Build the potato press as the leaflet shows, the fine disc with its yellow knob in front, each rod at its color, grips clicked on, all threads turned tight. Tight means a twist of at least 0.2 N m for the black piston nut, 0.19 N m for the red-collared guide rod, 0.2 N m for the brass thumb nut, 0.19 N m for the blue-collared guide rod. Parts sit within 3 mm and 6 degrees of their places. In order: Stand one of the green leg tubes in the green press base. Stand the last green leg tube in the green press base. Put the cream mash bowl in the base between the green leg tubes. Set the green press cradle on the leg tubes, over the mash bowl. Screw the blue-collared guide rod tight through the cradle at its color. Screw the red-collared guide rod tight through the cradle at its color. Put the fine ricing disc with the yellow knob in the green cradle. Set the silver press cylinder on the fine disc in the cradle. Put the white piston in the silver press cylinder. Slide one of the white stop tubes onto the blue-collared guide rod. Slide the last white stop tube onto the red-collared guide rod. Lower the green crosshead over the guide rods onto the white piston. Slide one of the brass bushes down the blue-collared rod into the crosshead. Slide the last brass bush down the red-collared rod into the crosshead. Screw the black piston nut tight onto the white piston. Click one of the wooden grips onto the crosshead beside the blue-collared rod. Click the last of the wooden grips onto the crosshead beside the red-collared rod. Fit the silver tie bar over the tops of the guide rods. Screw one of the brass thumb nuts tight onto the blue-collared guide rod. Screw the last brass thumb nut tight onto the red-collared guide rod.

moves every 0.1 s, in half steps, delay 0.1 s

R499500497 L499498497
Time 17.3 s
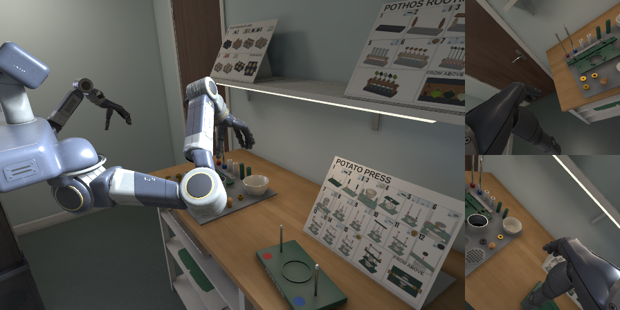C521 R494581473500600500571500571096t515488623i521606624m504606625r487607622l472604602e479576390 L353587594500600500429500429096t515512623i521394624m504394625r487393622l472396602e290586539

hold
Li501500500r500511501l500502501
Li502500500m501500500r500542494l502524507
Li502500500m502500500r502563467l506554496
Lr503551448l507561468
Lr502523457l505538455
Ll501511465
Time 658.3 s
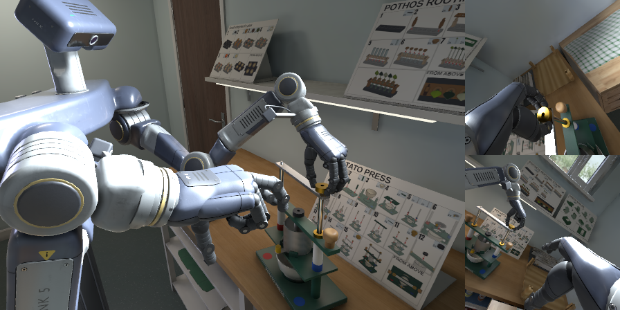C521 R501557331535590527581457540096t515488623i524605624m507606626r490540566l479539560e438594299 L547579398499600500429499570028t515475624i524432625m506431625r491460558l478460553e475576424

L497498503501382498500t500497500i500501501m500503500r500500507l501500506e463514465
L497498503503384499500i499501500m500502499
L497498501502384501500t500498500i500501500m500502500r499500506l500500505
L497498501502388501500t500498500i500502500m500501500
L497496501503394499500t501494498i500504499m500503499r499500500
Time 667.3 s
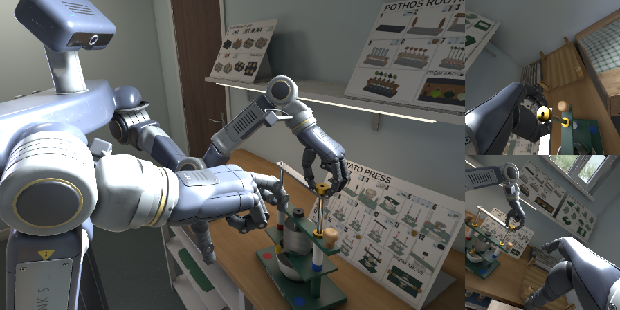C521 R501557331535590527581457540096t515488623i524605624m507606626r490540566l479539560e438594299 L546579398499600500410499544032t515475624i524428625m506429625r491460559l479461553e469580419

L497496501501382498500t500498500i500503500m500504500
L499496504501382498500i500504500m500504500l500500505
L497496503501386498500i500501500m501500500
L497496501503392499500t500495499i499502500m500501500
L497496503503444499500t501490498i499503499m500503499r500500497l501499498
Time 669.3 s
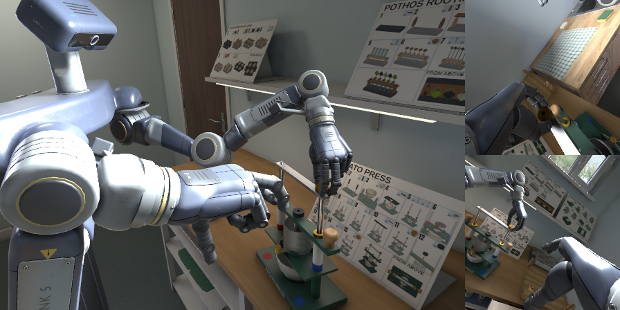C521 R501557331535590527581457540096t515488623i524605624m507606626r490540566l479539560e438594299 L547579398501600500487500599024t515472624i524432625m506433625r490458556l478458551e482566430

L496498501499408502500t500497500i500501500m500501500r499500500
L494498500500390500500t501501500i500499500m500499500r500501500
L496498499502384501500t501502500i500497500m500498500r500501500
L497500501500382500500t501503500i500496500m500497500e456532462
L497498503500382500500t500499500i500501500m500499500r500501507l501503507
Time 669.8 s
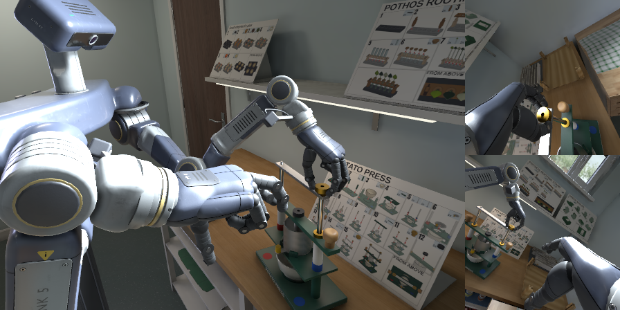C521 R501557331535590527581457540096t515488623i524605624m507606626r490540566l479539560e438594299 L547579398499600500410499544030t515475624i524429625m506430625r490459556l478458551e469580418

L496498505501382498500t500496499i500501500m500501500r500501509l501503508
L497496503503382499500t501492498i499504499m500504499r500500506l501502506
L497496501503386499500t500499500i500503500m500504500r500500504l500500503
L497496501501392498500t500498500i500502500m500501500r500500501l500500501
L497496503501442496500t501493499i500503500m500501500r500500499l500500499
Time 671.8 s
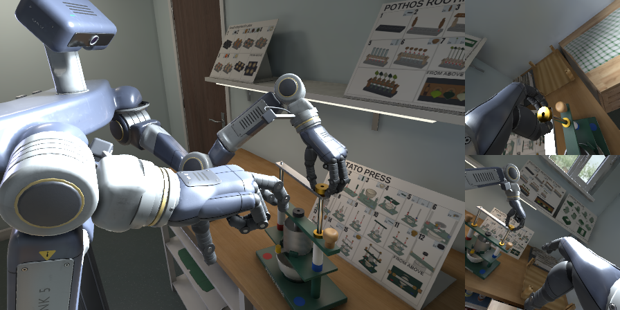C521 R501557331535590527581457540096t515488623i524605624m507606626r490540566l479539560e438594299 L547579398499600500422499563030t516475625i523430625m506430625r491460558l478460553e471578420

L497498503500382500500t499498499i500502500m500502500r499500508l501501506
L497500503500382500500m500504500
L497500501502382501500t499496500
L497498501503386499500t499500500i500499500m500499500
L497496501503392499500t501496499i500501499m500501499r500499499
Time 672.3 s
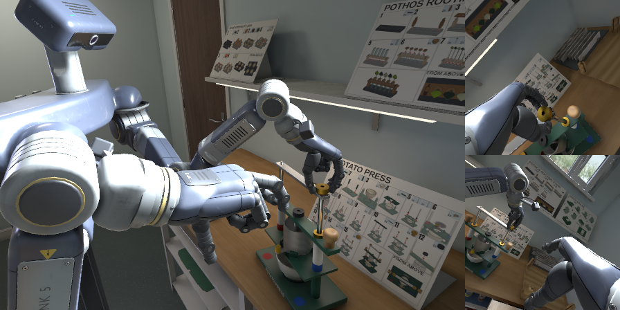C521 R501557331535590527581457540096t515488623i524605624m507606626r490540566l479539560e438594299 L547580398499600499409499459028t515474624i523431625m506431625r490460566l479461559e466576413

L497496503501442498500t501491498i500503499m500503499r500500497l500500497
L496498505501528498500t501490498i500505500m500505499
L496500505500586500500i500504500r500500497
L496500505500606500500t500491498i499505499m500505499r500500497l501499498e491546510
L499502504500614500500i499506499m500506499l501499498
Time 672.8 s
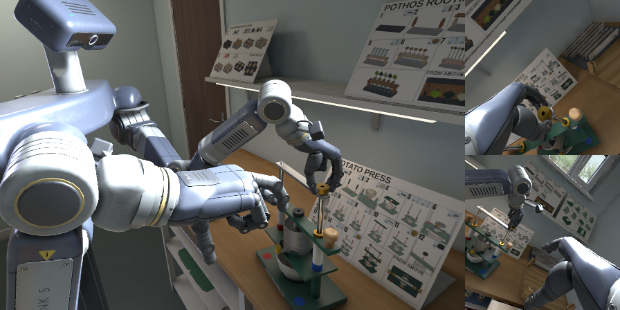C521 R501557332535590527581457540096t515488623i524605624m507606626r490540566l479539560e438594299 L546579398499600500401499485024t516471624i524431625m506432625r490460562l479460556e465579414

L499500502500616500500r500500497l501499498
L499500502500616500500l500500498
L497500501500616500500t499491498i499505499m500505498r500499497l500500498
L497500501498616499500
L497500501497612501500r500499498l500499498e551440544
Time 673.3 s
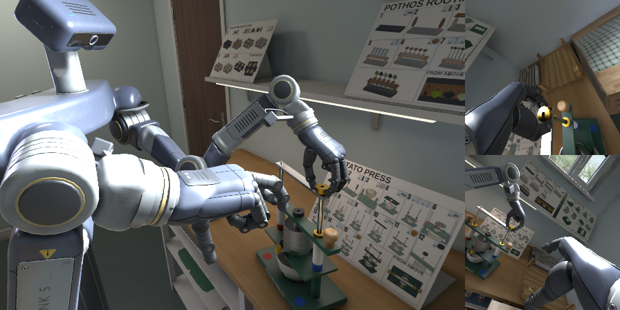C521 R501557331535590527581457540096t515488623i524605624m507606626r490540566l479539560e438594299 L547579398500600501442499581024t516472624i523433625m506433625r490460558l479460553e475575423

L497500501497594501500t499492498i500503499m500503499
L496500501498516499500t500497500i500501500m500501500r500500501l500500501
L495498503500436500500t500501500i500499500m500499500
L495498503500398500500t500502500i500498500m500498500
L496498501500386500500t501503500i500497500m500497500e449546456
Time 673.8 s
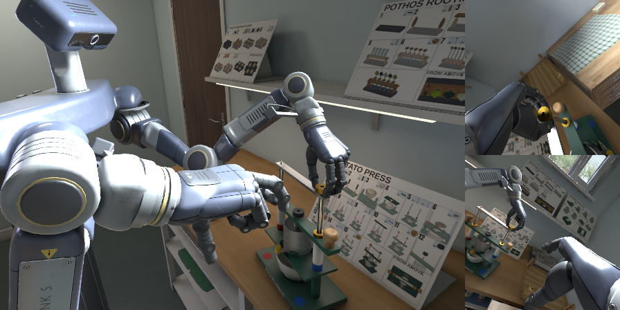C521 R501557331535590527581457540096t515488623i524605624m507606626r490540566l479539560e438594299 L547579398500600501437499578028t515474624i524431625m506432625r490459559l478459553e474576422

L496498501500382500500t501504500i500496500m500496500
L497498503500382500500t499498500i500503500m501502500r500500506l501502506
L497498503501384498500t499496500i500503500m501502500r500500507
L497498501503384499500t499498500i500502500m500501500r500500506l500501505
L497498501502388501500t500499500i500501500m500501500
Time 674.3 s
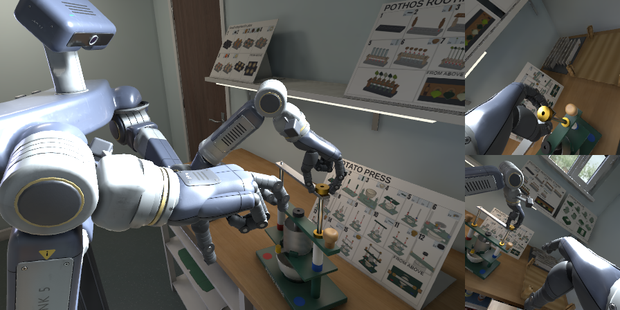C521 R501557331535590527581457540096t515488623i524605624m507606626r490540566l479539560e438594299 L546580398499600499401499490028t515474624i524431626m507431625r490460565l479461559e466580415

L497496501502394501500t500495498i499503499m500502499r500500499l500499500
L497496503503444499500t501490498i499506499m500505499r500500497l501500497
L496498505501526498500t501490497m500505498l501500497
L496500505498584499500r500500497l501500497e486552504
L496500505500608500500t501490498i499506499m500504499r500500497l501500497
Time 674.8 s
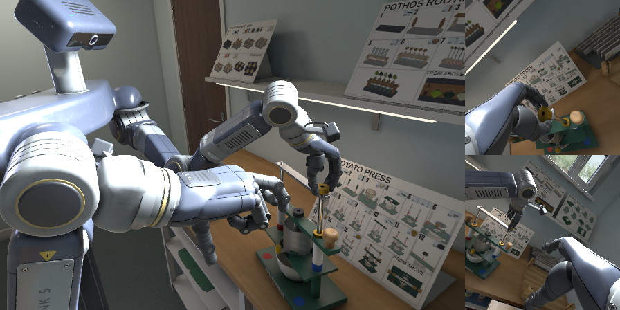C521 R501557331535590527581457540096t515488623i524605624m507606626r490540566l479539560e438594299 L546579398499600500407499464024t516471624i524432626m506432624r490460563l479461557e466576413

L497500503500614500500
L499500502500616500500t500491498i499507498r500500497l500500498
L499500502498616499500t499491498l500500498
L497500501498616499500r500499497e540474532
L497500501500616500500
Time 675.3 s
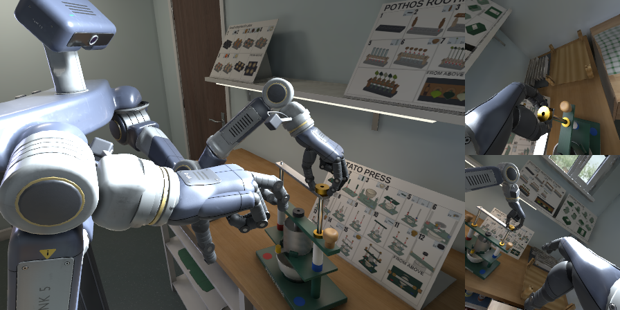C521 R501557332535590527581457540096t515488623i524605624m507606626r490540566l479539560e438594299 L547579398499600501425499567024t515472624i523432625m506433625r491460559l479461553e472578420

L497500501500612500500l500499499
L497500501498600499500i500505499r499499498
L497498501496560499500
L496498501498520499500
Lt501489497r500498499l500499499
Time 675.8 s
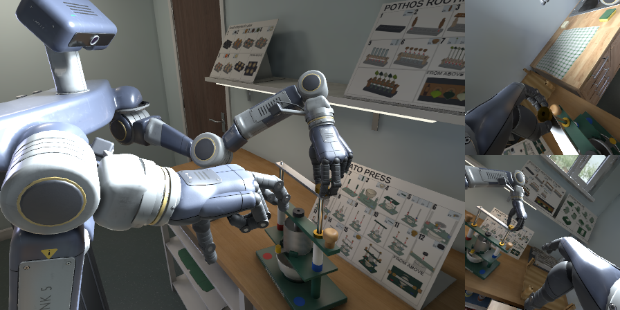C521 R501557332535590527581457540096t515488623i524605624m507606626r490540566l479539560e438594299 L547579398500600501487499599024t515472624i524433625m506433625r490458556l479460552e481566429

hold
L496500501498492499500t501492498i499504499m500502499r500499500
L496500501500454500500t500497500i500501500m500501500r500501500l500500501e478530472
L496498501500414500500t500501500i500499500m500499500l500501501
L496498501500392500500t501502500i500497500m500498500r500501500
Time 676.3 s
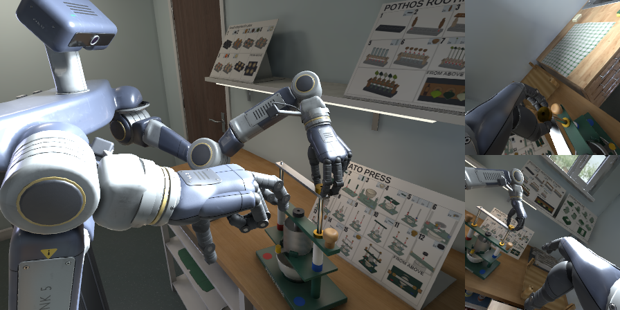C521 R501557332535590527581457540096t515488623i524605624m507606626r490540566l479539560e438594299 L547579398500600500455500589026t513473624i524432625m506432625r490458556l478459552e477573424

L496500501500386500500t502503500i500496500m500496500
L497498503500382500500t501503500i500495500m500496500e452532461
L498498506500382500500t501498500i500502500m500502500r500501507l501501506
L497496503503382499500t501496500i500502500m500502500r500501509l501501507
L497496503503382499500t501491498i499505499m500504499r500501506l501500505
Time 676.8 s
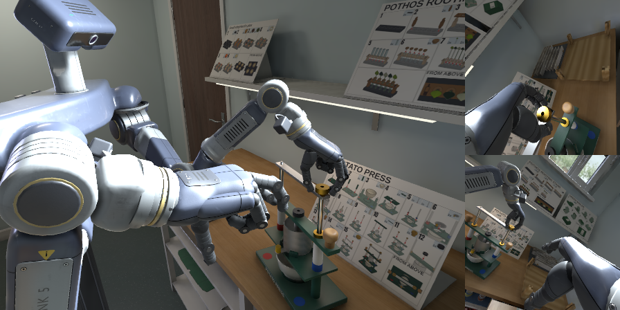C521 R501557331535590527581457540096t515488623i524605624m507606626r490540566l479539560e438594299 L546580398498600500400498501029t515474624i524430625m506430625r490459562l479461557e466580415

L497496503501386496500t500499500i500504500m500499500r500500504l500500503
L497496503503392499500t500498500i499502500m500502500r500500501l500500501
L497496503503442499500t502493498i499503499m500503499r500500499l500500499
L498498506501526498500t502489497i499505498m500506498r500500497l501500497
L498500506498584499500t502492498i500503499m500503499
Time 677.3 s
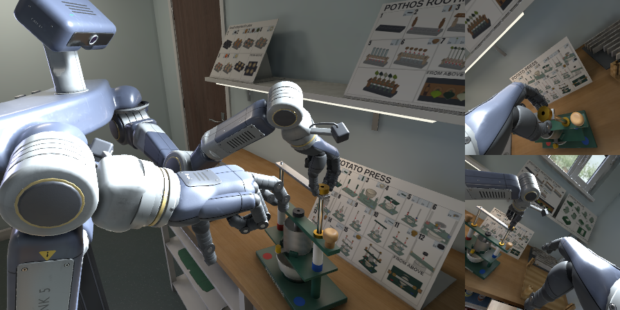C521 R501557331535590527581457540096t515488623i524605624m507606626r490540566l479539560e438594299 L546580398499600500420499440026t515472624i523431625m506431625r490460564l478461558e467570412

L498498506499608497500t500493499r500500497l501499497
L499498504501614498500t500492498i500503500r500500497e501530515
L499500502501616498500t499491497i499504499m500503499l500500498
L499500502500616500500t499490497i499505499r500500497l500500498
L499498502500616500500l500500498
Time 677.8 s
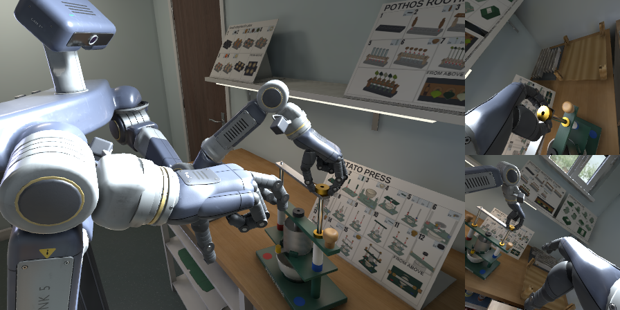C521 R501557332535590527581457540096t515488623i524605624m507606626r490540566l479539560e438594299 L546580398499600501413499549025t516472624i523432625m506432625r490460560l479460554e469579418

L499498502498616499500t500490498r500499497l500499498e551452538
L500498500498612499500l500499498
L498498499498594499500t499493498i500503499
L496498501497518501500t499497499i500501500m500501500r500500501l500500501
L494498500499436502500t499501500i500499500m500498500r500501501
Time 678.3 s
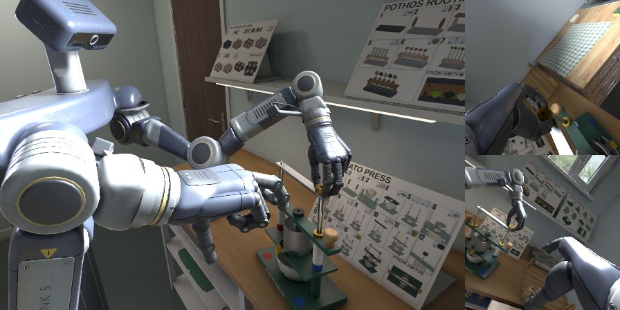C521 R501557332534590527581457540096t515488623i524605624m507606626r490540566l479539560e438594299 L547580398500600500471500596025t517472624i524431625m506433624r490459557l478459552e479569426

L492498499500396500500t500502500i500498500m500497500r500501501e450554452
L492498499500386500500t501503500i500496500m500495500l500501500e446546453
L496498501500384500500i500498500m500498500
L499498504502382501500t499499500i500502500m500501501r500500507l501501506
L499498504502380501500t499497500i500504500m500503501r499500508l501501507
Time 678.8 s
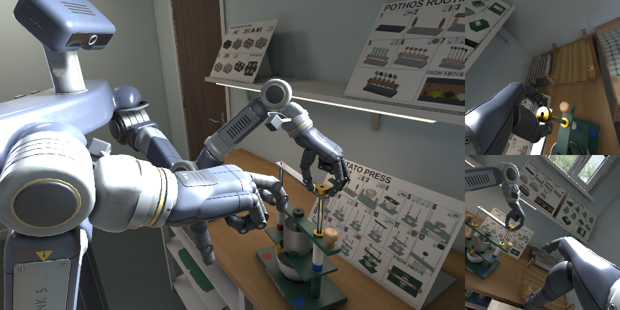C521 R501557331535590527581457540096t515488623i524605624m507606626r490540566l479539560e438594299 L546579398498600500403498523031t516475624i524429625m506429625r491460560l478461554e467580416

L499498504501382498500i500504500m500504500
L497496503503388497500t500501500i500499500m500501500
L495496503503394499500t500497499i500501499m500502499r500500499l500500499
Lt501492498i499503499m500503499r500500497l500500497
L499500504501526498500t501490498i499505499m500504498l501500497
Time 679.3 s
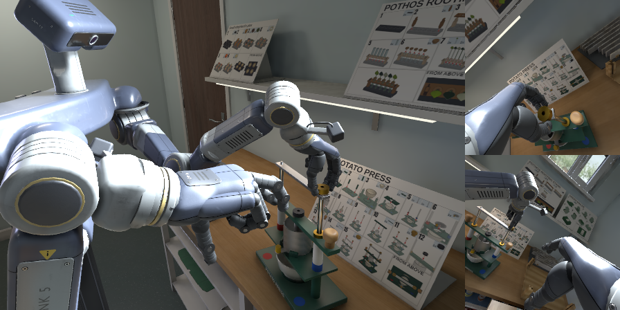C521 R501557331535590527581457540096t515488623i524605624m507606626r490540566l479539560e438594299 L546579398499600499422499437026t515472624i524431625m506431625r490460564l479461558e467570412

L498502506500584500500r500500497l501499497
L496500505500608500500m500504499r500500497e489548509
L499500504500616500500t499493499m500503500l500500498
L499500502500616500500t498496499m500501500r500500497l500500498
L498500499500616500500t498495499l500500498
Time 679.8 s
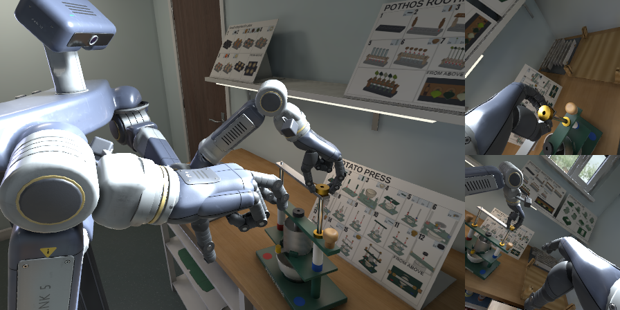C521 R501557332535590526581457540096t515488623i524605624m507606626r490540566l479539560e438594299 L547580399499600500402499517024t517471624i523430625m506434624r490460561l479460555e465580414

L497500497498618499500t497493498r500499497l500499498
L499498504498616499500t496491498m500504499l500499498
L500498506498610499500i500502500r500499498e553440545
L497498503498602499500t491491498i500503500r500499499l500499499
L492498499498564499500t493491497i500505499l500499499
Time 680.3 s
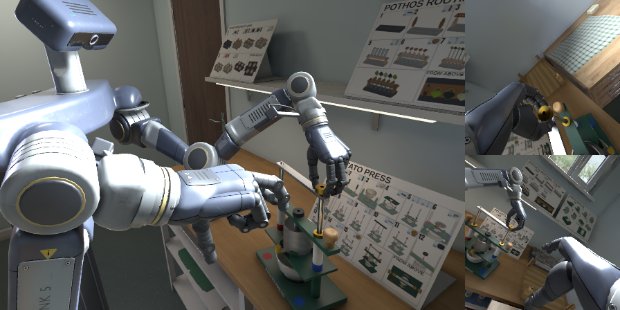C521 R502557332534590526581457540096t515488623i524605624m507606626r490540566l479539560e438594299 L548580399500600501477499597024t516471624i523431625m505434625r490459557l478459552e480567427

L490498499498522499500t497491498i500508499m501504499r500499499
hold
Lt501490498i499506499r500499499
L496500501500492500500t502492498i499503499m500503499
L496500501502456501500t501497500i500501500m500501500
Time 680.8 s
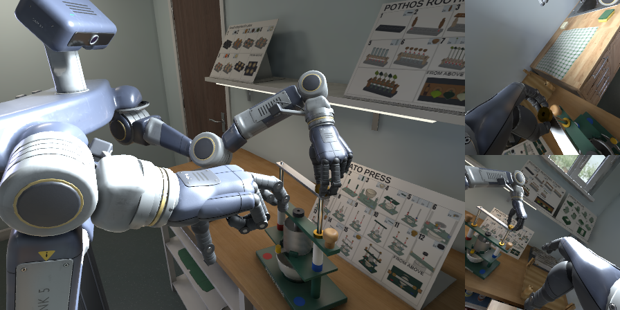C521 R501557331535590527581457540096t515488623i524605624m507606626r490540566l479539560e438594299 L547580398501600500484500599023t512472624i524433625m506434625r490458556l478458551e481566428

L496500501501414503500t500501500i500499500m500499500r500501500
L495500503500392500500t501502500i500497500m500498500e449558452
L493498502500386500500t502503500i500496500m500497500
L495498503500382500500t502503500i500495500m500496500
L499498504502380501500t504499500i500503500m501500500r500501510l501503508
